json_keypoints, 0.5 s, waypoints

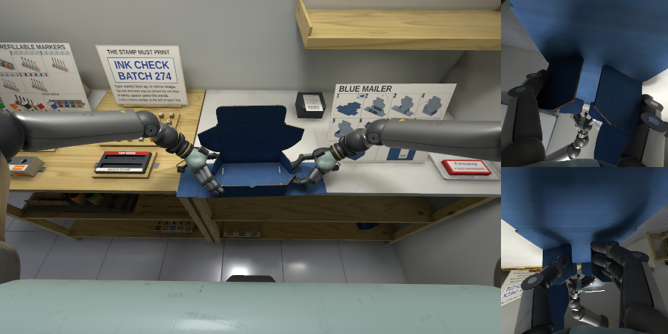R 535 -170 40, -12 73 -67, -99 -16 -1, 37, tips 0 -35 148, 23 19 143, 0 20 144, -23 34 147. L 524 117 42, -15 -66 -73, 98 -3 -18, 126, tips 0 91 135, 23 -62 150, 0 -76 144, -23 -82 141. Base. Head 1 55. Camera 127 0 669, 57 1 -82, 1 -100 0
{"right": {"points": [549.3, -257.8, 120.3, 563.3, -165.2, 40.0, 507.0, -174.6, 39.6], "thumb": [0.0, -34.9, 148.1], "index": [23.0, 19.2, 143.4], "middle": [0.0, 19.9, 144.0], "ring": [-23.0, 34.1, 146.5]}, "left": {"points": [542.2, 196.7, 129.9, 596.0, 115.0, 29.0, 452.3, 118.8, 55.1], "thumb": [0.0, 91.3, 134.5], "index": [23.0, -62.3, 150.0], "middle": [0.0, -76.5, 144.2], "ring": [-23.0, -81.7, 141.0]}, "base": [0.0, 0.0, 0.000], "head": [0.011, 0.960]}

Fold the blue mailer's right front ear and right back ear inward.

{"right": {"points": [553.1, -247.3, 120.4, 551.4, -156.8, 40.0, 519.6, -163.3, 39.9], "thumb": [0.0, -29.7, 143.8], "index": [23.0, 3.4, 144.8], "middle": [0.0, 3.4, 145.1], "ring": [-23.0, 16.7, 145.3]}, "left": {"points": [541.0, 196.5, 126.2, 595.0, 114.8, 25.4, 451.3, 118.5, 51.3], "thumb": [0.0, 75.7, 143.6], "index": [23.0, -57.0, 150.0], "middle": [0.0, -66.4, 148.0], "ring": [-23.0, -65.9, 147.8]}, "base": [-0.1, 0.0, 0.000]}
